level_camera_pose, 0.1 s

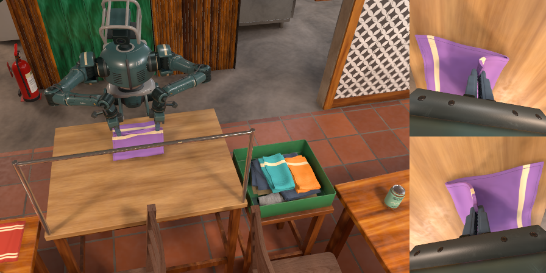R -413 1331 1405, 14 99 1, -21 2 98, 3. L -223 1330 1447, -12 99 -2, 21 0 -98, 5. Base. Camera 2242, 1 69 72, 100 -1 0
R397833601514599501479502598003 L444832612488599498521500402005 B500500500

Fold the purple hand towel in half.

R394834610514599497479506598000 L442834620489599494521497402000
